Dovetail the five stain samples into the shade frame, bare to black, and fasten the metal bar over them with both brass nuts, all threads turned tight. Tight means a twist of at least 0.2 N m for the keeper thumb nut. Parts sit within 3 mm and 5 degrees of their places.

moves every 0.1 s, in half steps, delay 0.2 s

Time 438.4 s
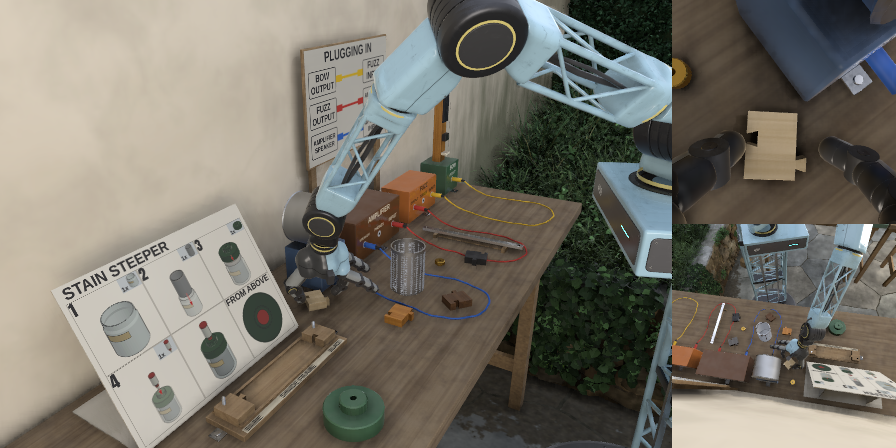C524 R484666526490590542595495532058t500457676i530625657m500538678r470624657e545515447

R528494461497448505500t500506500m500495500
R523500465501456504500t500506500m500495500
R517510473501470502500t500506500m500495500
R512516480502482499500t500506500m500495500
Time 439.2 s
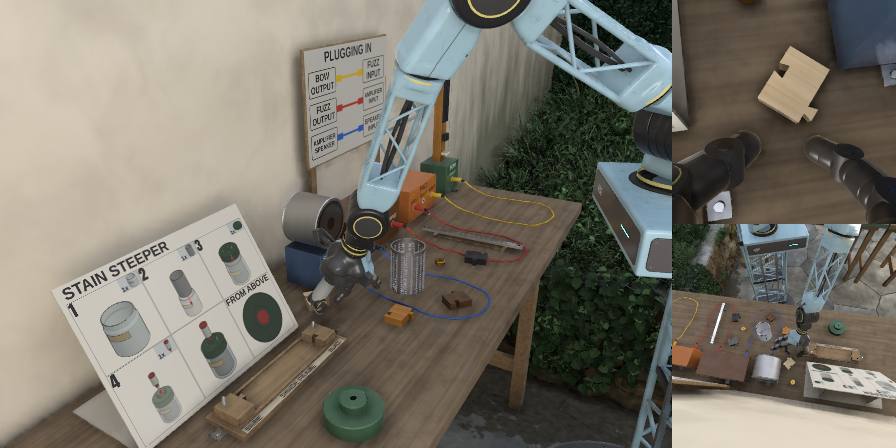C524 R491667515471590533569496572033t500470676i530625657m500526678r470624657e550501457

Rt500506500m500495500
Rt500506500m500495500
Rt500506500m500495500
Rt500506500m500495500
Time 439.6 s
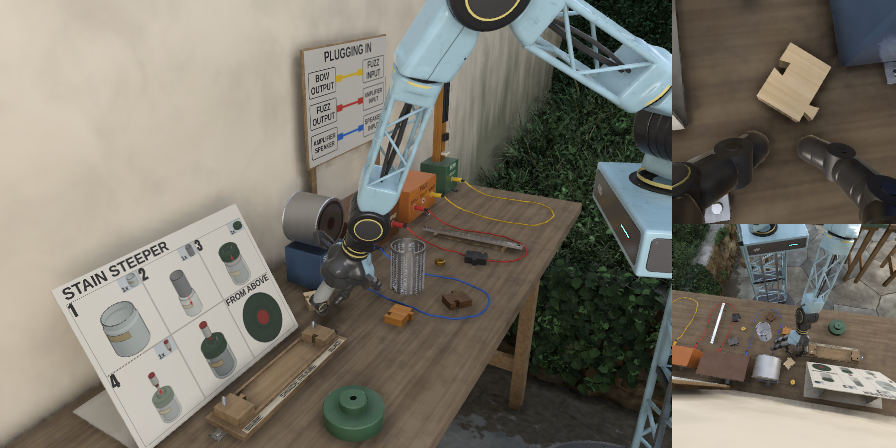C524 R491668515471590532569497572020t500477676i530625657m500520678r470624657e549502457

Rt500506500m500495500
Rt500506500m500495500
Rt500506500m500495500
Rt500506500m500495500
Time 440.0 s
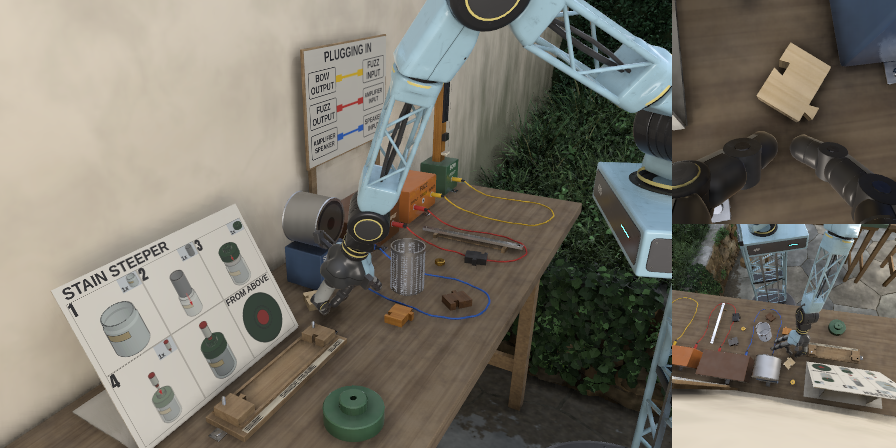C524 R491668515471590532569497572008t500483676i530625657m500514678r470624657e549502457

Rt500498500m500502500
R498496501t500493500m500507500
R498490501498504501500t500489500m500510500
R500480503498508501500t500488500m500511500
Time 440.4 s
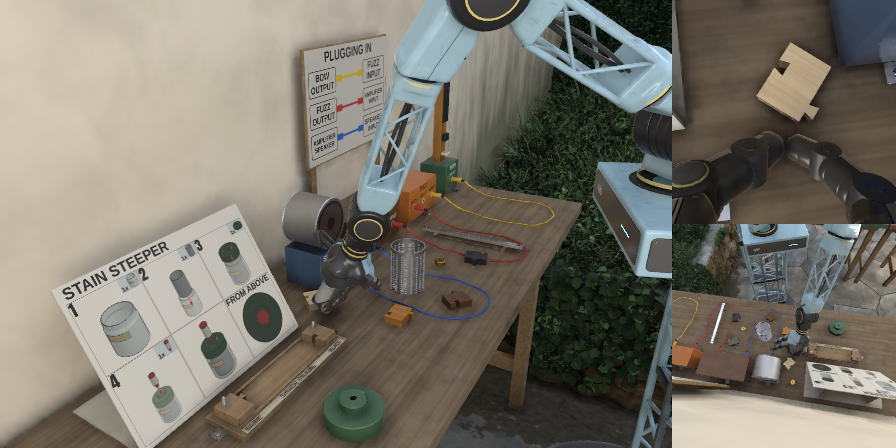C524 R491668515471590532569497572002t500487676i530625657m500512678r470624657e549502457

R498474504496514501500t500488500m500511500
R495474507497518500500t500488500m500512500
R493476511499522498500t500488500m500512500
R491480511500522497500t500488500m500512500
